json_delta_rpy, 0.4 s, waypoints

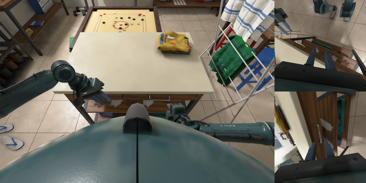R 393 -162 781, 75 9 -66, -66 -5 -75, 27. L 389 145 868, -1 -46 -89, 0 89 -46, 28. Base. Head 0 55. Camera 101 0 1352, 57 0 -82, 0 -100 0

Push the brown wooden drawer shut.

{"right": {"position": {"x": -22.6, "y": -6.8, "z": 19.0}, "rotation": {"roll": -1.4, "pitch": 3.4, "yaw": 0.4}}, "left": {"position": {"x": 0.1, "y": 0.1, "z": 0.1}}, "base": {"forward": 0.2, "left": 0.0, "turn_left": 0.0}}
